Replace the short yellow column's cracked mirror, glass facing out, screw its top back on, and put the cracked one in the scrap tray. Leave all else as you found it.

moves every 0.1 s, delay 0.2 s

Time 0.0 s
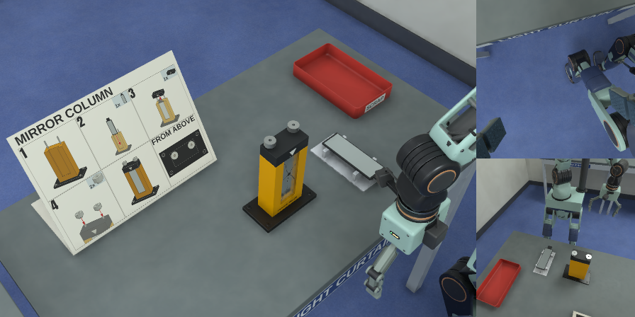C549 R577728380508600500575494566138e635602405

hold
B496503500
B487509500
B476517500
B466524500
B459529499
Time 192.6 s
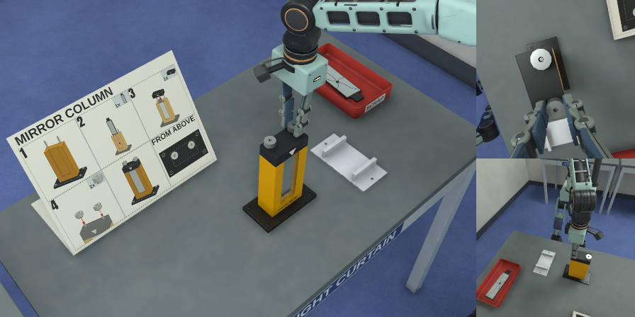C549 R535724464500600499459501591024e608633420

R500499499500552500500
R500499498500552500500
R500499498500553500500
R500499498500552500500
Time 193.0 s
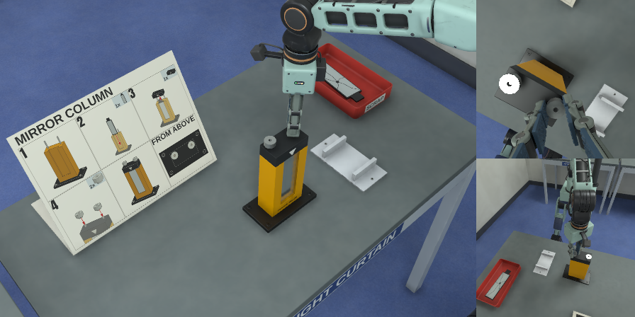C549 R535724464500600499526501597024e606632416

R500499498500551500500
R500499498499552500500
R500498498499553500500
R499498497499552500500
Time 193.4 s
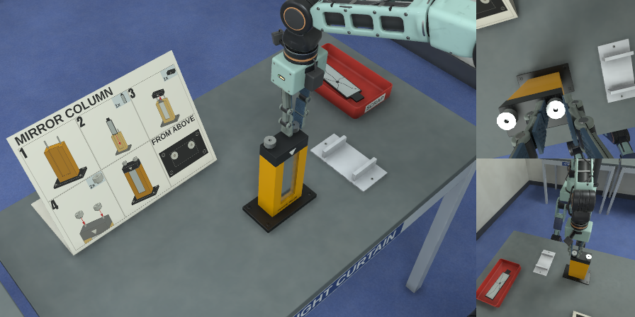C549 R535724464500600499587500550024e603632412

R499498497500551500500
R499498497500552500500
R499498497499552500500
R499498497499552500500
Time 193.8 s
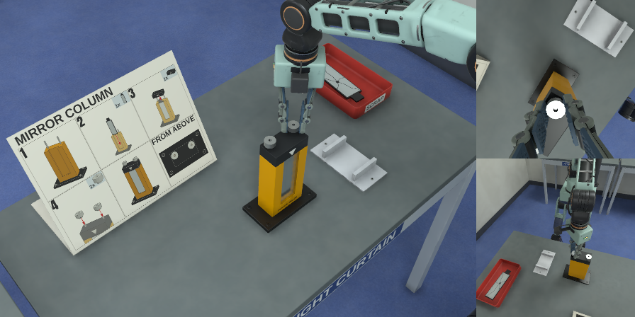C549 R535724465500600499597500475024e600632409

R499498497500552500500
R498498497500552500500
R498498497499552500500
R498498497499552500500
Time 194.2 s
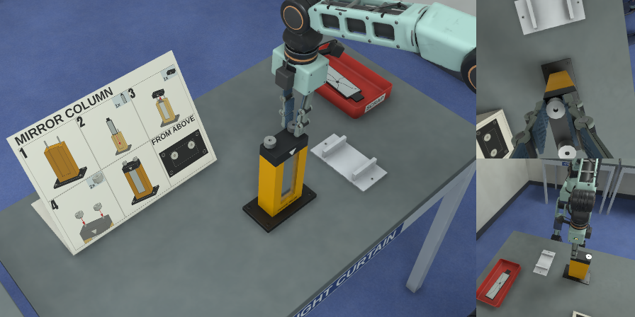C549 R535724465500600500551500414024e598633405

R500500500500485500500
hold
hold
hold
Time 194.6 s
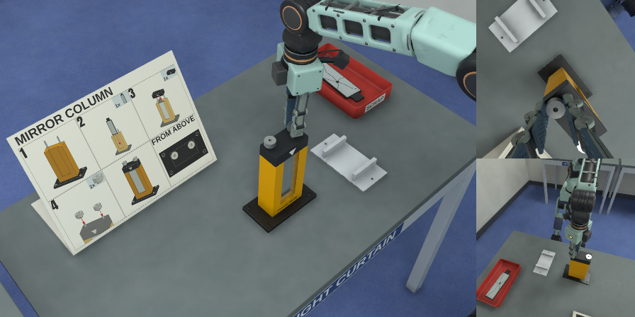C549 R535724465500600500543500410024e597634405

hold
R500499499500512500500
R500499499500524500500
R500499499500520500500
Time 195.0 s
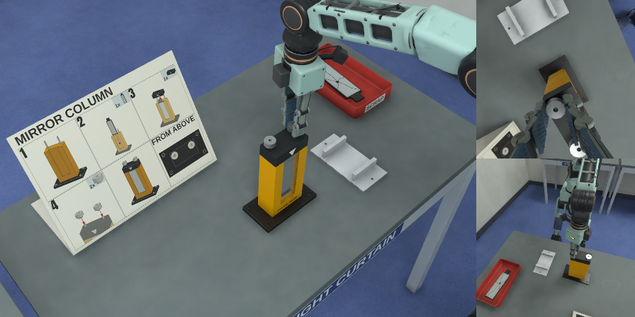C549 R535724465500600500540500408024e597634405

R500499500500509500500
hold
hold
hold
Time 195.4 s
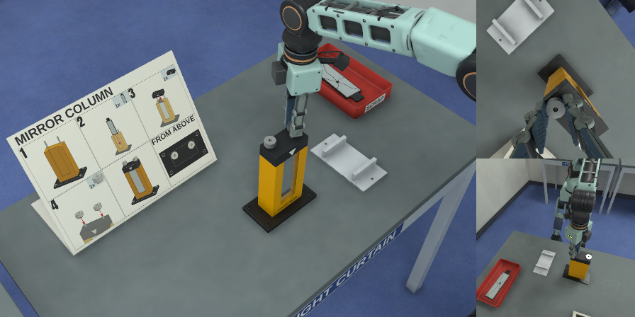C549 R535724465500600500524500403024e596634404

hold
R501498500
hold
hold
R501498500500501500518
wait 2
R500499499
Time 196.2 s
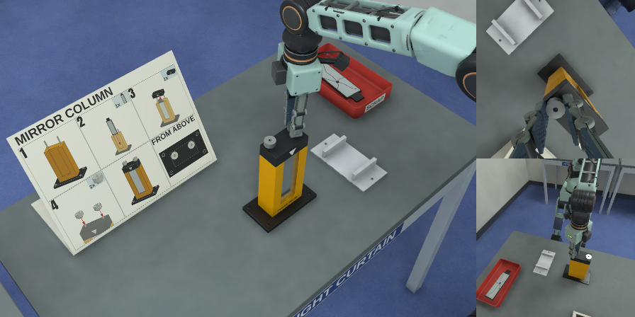C549 R535724465500600500524500403032e597634404

hold
hold
hold
hold
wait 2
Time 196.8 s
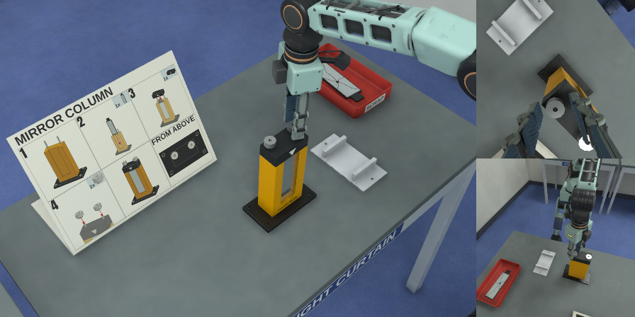C549 R535723464500600500523500403042e597634404

R500501500
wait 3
R500492500
R500482499500500500512
R504471495
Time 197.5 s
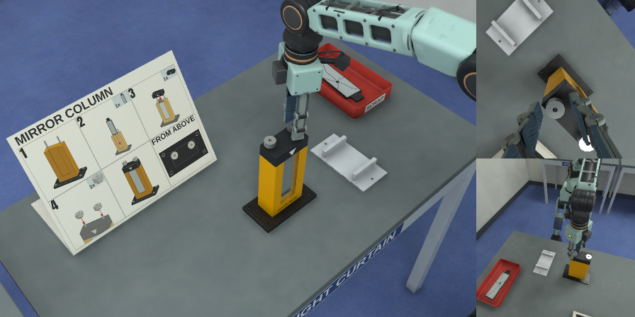C549 R535724464500600500523500403042e597633404

R509466490500500500540
R517471482500500500535
R522480476500500500537
R519488478
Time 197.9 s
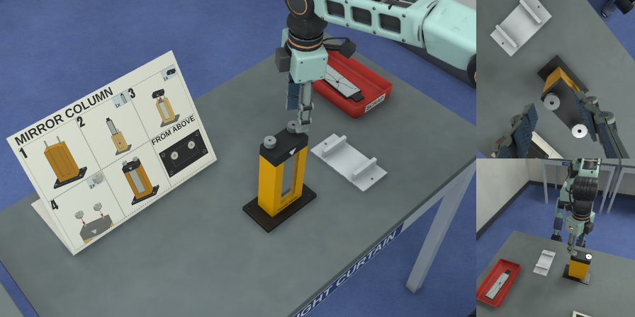C549 R539710460500600500523500403077e602626399

R514493485
R506498494
R502499498
R500500499
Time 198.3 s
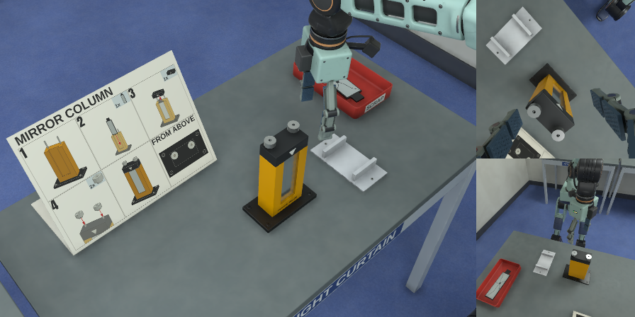C549 R545706453499600500523501403101e609618393

hold
hold
hold
hold
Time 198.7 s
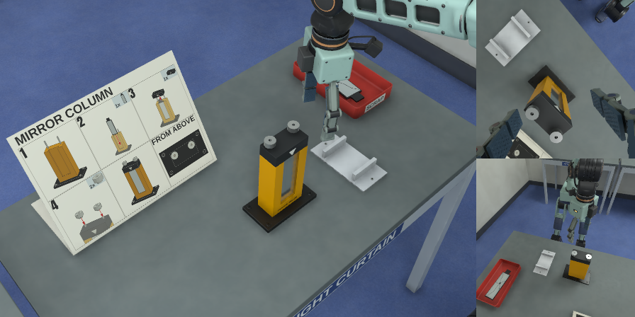C549 R545706453500600500523500403101e608619393

hold
hold
hold
hold
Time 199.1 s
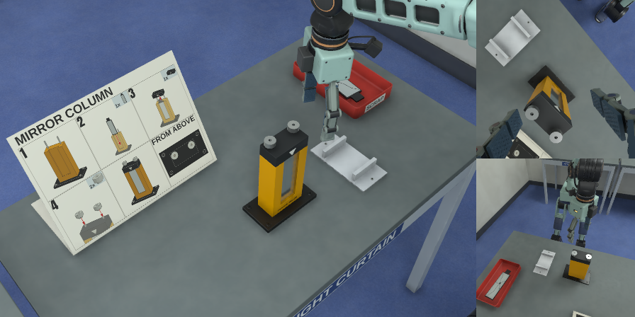C549 R545706453500600500523500403101e608619393

done
